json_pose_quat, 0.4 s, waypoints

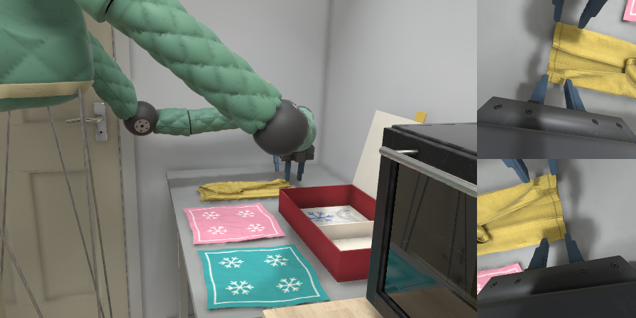R 832 -12 68, 6 16 -98, 94 -33 0, 32. L 869 97 69, -11 -31 -95, -94 33 0, 32. Base. Camera -59 -1092 506, 51 82 -26, 85 -52 1
{"right": {"position": [0.832, -0.012, 0.068], "rotation": [0.049, -0.813, -0.576, -0.071], "gripper": 0.032}, "left": {"position": [0.869, 0.097, 0.069], "rotation": [0.134, 0.570, -0.805, 0.095], "gripper": 0.032}, "base": [0.000, 0.000, 0.000]}

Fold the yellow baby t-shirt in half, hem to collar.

{"right": {"position": [0.829, 0.056, 0.068], "rotation": [0.053, -0.790, -0.608, -0.067]}, "left": {"position": [0.858, 0.167, 0.068], "rotation": [0.131, 0.602, -0.781, 0.100]}, "base": [0.001, -0.001, -0.074]}
